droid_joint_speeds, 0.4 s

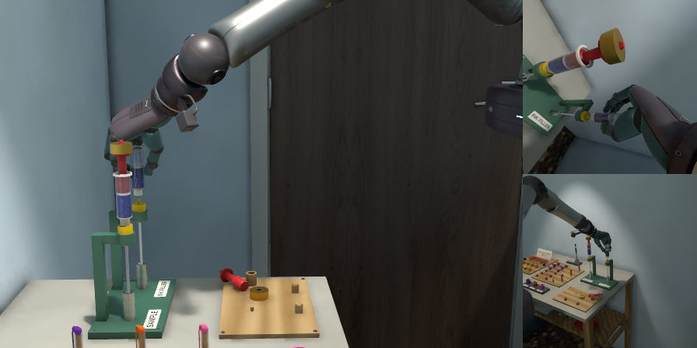R joints -16 67 -14 55 137 -31 -145, 787 7 224, 0 -52 -85, 100 0 0, 18, tips 15 30 124, 24 62 125, 6 63 125, -10 42 59, -22 40 54. Torso joints 821. Base. Camera 700 1121 446, -11 -97 -21, -99 11 -1

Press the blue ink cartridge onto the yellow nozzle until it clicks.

[0.01, 0.01, 0.01, 0.01, 0.00, 0.02, 0.01, 0.97, 0.000, 0.000, 0.000, 0.000, 0.000, 0.000, 0.000, 0.000, 0.000, 0.000, 0.000, 0.000, 0.000, 0.000, 0.000, 0.000, 0.000, 0.000, 0.000]
